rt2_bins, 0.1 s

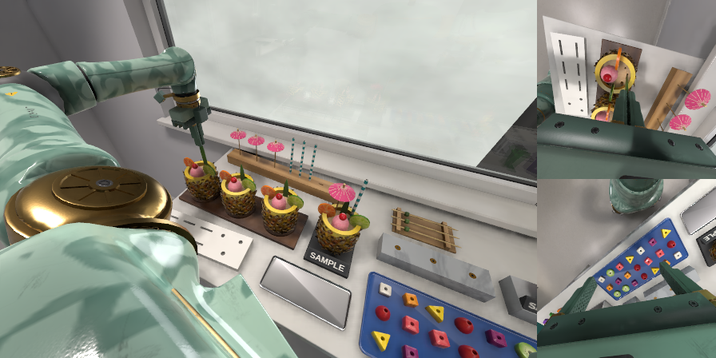R 375 -165 251, 0 1 -100, 0 100 1, 110. L 285 638 218, 2 0 -100, 90 43 1, 2. Base. Head 52 42. Camera 108 66 568, 46 58 -68, 78 -62 0

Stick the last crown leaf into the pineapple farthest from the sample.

0 128 128 128 128 128 128 0 128 128 125 128 128 128 255 128 128 128 128 128
